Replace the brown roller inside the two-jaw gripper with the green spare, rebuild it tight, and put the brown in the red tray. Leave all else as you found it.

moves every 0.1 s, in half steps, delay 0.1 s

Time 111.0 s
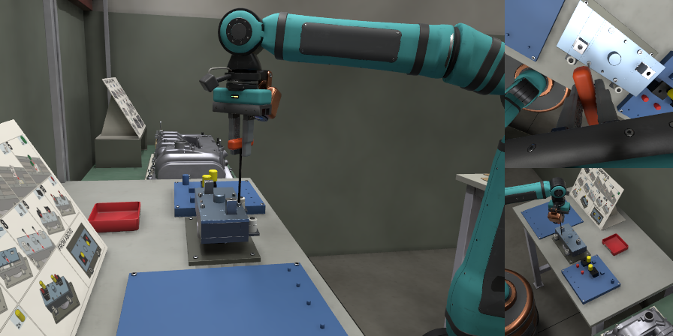C513 R496538450500600500403500524017

R502498499500366500500
R502498500500366500500
R502498500500366502500
R502498501500366500500
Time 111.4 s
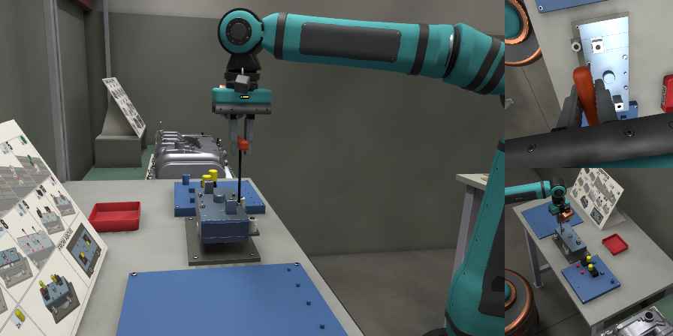C513 R496538450500600500411500454017

R502498501500364500500
R503498500500364500500
R503498500500366500500
R502498499500366500500
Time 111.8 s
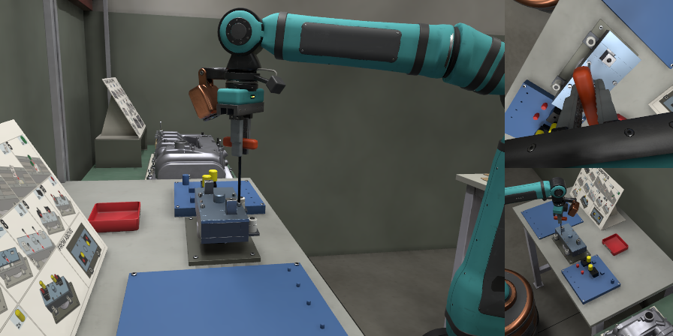C513 R496538450500600500474500403017

R502498499500366500500
R502498500500366500500
R502498500500366500500
R502498501500366500500
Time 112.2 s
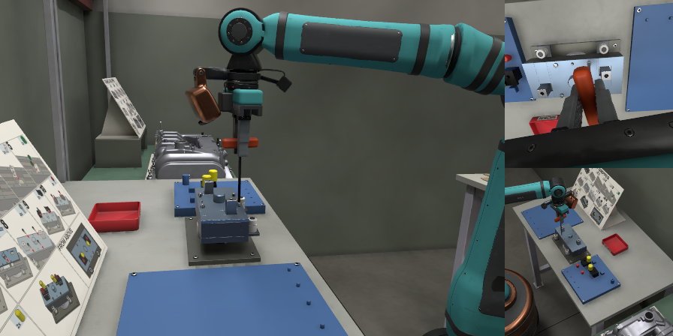C513 R496538450500600500553501415017

R502498501501366498500
R503498500500366500500
R503498501500366500500
R502498499500364500500
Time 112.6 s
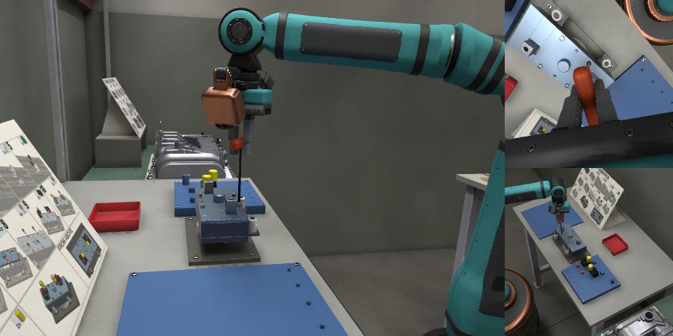C513 R496538450499600500598501482017

R502498500502364498500
R502498500502366498500
R502498500500366500500
R502498501500366500500
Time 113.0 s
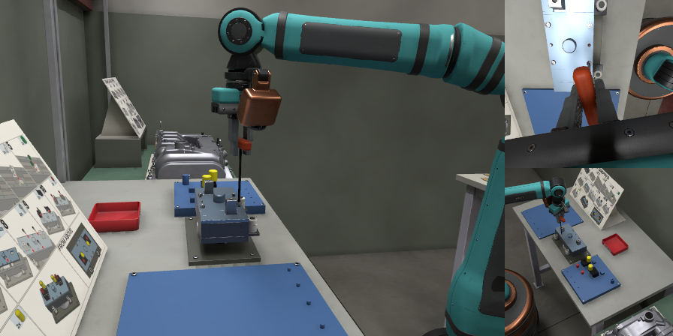C513 R496538450500600499573501568017

R503498500501372498500
R502498499503412500500
R502498499503456501500
hold
